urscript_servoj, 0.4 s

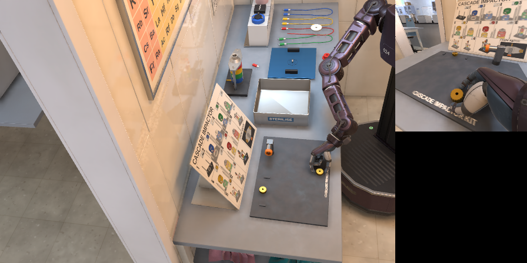R joints 65 -7 -93 61 14 -65 140, 607 171 762, 39 51 -77, 79 -61 0, 20, tips 13 16 104, 13 62 105, 5 36 62, -8 34 56, -18 33 50. Torso joints 572. Base. Camera 1312 931 2142, -22 -65 -73, -87 46 -15
servoj([1.1379, -0.1201, -1.6245, 1.0581, 0.2519, -1.1369, 2.4405])
rq_move(190)
set_thumb([0.013, 0.016, 0.104])
set_index([0.013, 0.062, 0.105])
set_middle([0.005, 0.036, 0.062])
set_ring([-0.008, 0.034, 0.056])
set_little([-0.018, 0.033, 0.050])
set_torso([0.572])
set_base([0.000, 0.000, 0.0000])

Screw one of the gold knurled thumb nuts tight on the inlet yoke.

rq_move(220)
set_thumb([0.013, 0.022, 0.104])
set_index([0.013, 0.054, 0.105])
set_little([-0.017, 0.033, 0.050])
